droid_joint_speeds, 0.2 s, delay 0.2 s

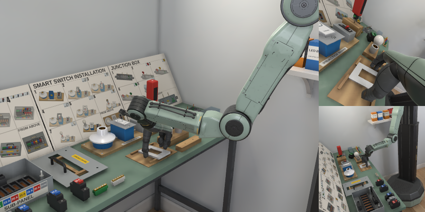R joints 10 16 81 -38 -105 106, 527 -210 832, 6 -6 -100, -53 -85 2, 85, tips 19 4 149, 30 108 150, 8 108 150, -14 48 80. Torso joints 721. Base. Camera 292 1089 1518, 16 -92 -35, -98 -17 2

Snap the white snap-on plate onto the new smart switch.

[0.03, 0.02, -0.07, 0.05, -0.03, -0.06, 0.30, 0.000, 0.000, 0.000, 0.000, -0.005, 0.000, 0.000, 0.000, 0.000, 0.000, 0.005, -0.001, 0.000, 0.000, 0.000, 0.00]
